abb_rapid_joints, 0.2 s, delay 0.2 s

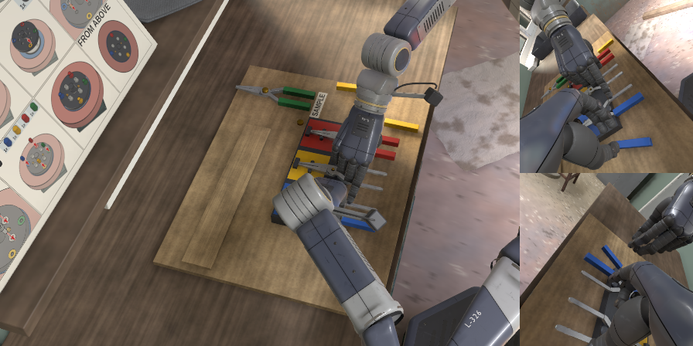R joints 39 95 -103 107 103 -40 -25, 402 -21 67, 6 0 -100, 8 100 1, 68, tips 15 -9 124, 17 105 124, 6 43 80, -10 40 66, -22 39 60. L joints 56 82 -84 100 110 -71 -49, 420 133 101, 0 0 -100, -1 100 0, 18, tips 15 -30 125, 23 -63 125, 7 -63 126, -10 -40 66, -21 -39 59. Torso joints 495. Base. Camera 267 815 1094, 24 -59 -77, -95 -32 -5
T_ROB_R: MoveAbsJ [39.1,95.0,-102.8,107.5,102.7,-40.0,-25.2], vmax, fine, tool0;
T_ROB_R: g_MoveTo 67.7;
T_ROB_R: Set_thumb [14.6,-8.9,123.8];
T_ROB_R: Set_index [16.8,104.6,124.2];
T_ROB_R: Set_middle [5.7,43.0,80.5];
T_ROB_R: Set_ring [-9.7,39.9,66.1];
T_ROB_R: Set_little [-21.6,38.7,59.6];
T_ROB_L: MoveAbsJ [55.8,81.7,-84.3,100.3,110.0,-71.4,-48.9], vmax, fine, tool0;
T_ROB_L: g_MoveTo 17.7;
T_ROB_L: Set_thumb [15.0,-30.5,124.6];
T_ROB_L: Set_index [23.4,-63.0,125.4];
T_ROB_L: Set_middle [6.7,-63.2,125.6];
T_ROB_L: Set_ring [-9.8,-40.3,66.1];
T_ROB_L: Set_little [-21.0,-39.0,59.3];
Set_torso [494.7];
Set_base [0.0,0.0,0.0];

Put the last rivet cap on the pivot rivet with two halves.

T_ROB_R: MoveAbsJ [39.7,95.2,-102.8,107.1,102.6,-39.9,-24.6], vmax, fine, tool0;
T_ROB_R: g_MoveTo 61.8;
T_ROB_R: Set_thumb [14.6,0.7,124.2];
T_ROB_R: Set_index [14.4,97.6,124.8];
T_ROB_R: Set_middle [6.5,43.1,74.6];
T_ROB_R: Set_ring [-9.7,40.0,65.6];
T_ROB_R: Set_little [-21.3,38.8,59.1];
T_ROB_L: MoveAbsJ [55.1,81.2,-84.3,99.4,110.4,-72.5,-51.0], vmax, fine, tool0;
T_ROB_L: g_MoveTo 21.3;
T_ROB_L: Set_thumb [15.0,-27.5,124.6];
T_ROB_L: Set_index [23.4,-66.0,125.4];
T_ROB_L: Set_middle [6.7,-66.2,125.6];
T_ROB_L: Set_ring [-9.9,-40.2,65.8];
T_ROB_L: Set_little [-21.1,-39.1,58.8];
Set_base [0.0,0.1,0.0];
